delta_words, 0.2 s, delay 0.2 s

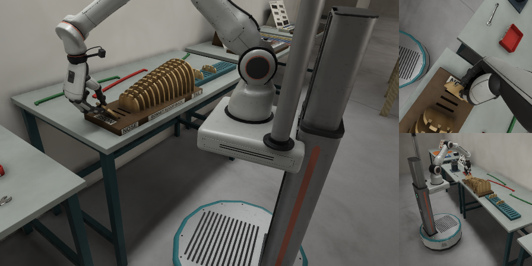R -365 487 988, 35 79 51, -46 62 -64, 3, tips 22 54 176, 33 78 178, 8 77 178, -15 61 80, -31 59 72. Base. Camera 1381, 3 51 86, 100 -6 0

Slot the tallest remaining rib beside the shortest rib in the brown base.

R right 10 up 13 away 12 tipnear 9 tipleft 6 close 3t502514495i499493497m500493497r500500500l501499501 B500500500
